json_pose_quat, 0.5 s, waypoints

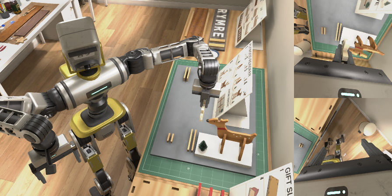R 374 -277 400, 0 0 -100, 0 -100 0, 110. L 388 352 286, -1 -1 -100, 80 61 -1, 10. Base. Camera 907 -258 1141, -59 37 -72, 58 81 -7
{"right": {"position": [0.374, -0.277, 0.400], "rotation": [0.000, 1.000, 0.000, 0.000], "gripper": 0.110}, "left": {"position": [0.388, 0.352, 0.286], "rotation": [0.002, -0.444, -0.896, 0.005], "gripper": 0.010}, "base": [0.000, 0.000, 0.000]}

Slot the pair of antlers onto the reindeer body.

{"left": {"position": [0.446, 0.395, 0.299], "rotation": [0.000, -0.448, -0.894, 0.001], "gripper": 0.000}}
